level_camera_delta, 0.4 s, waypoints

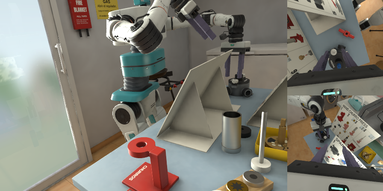R 272 53 882, 63 78 6, 9 0 -100, 64. L 432 268 1001, -5 100 -4, -56 0 83, 56. Base. Camera 386, -4 31 95, 99 12 0

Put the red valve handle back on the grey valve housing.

R500500500 L455492524480460521500 B500500500
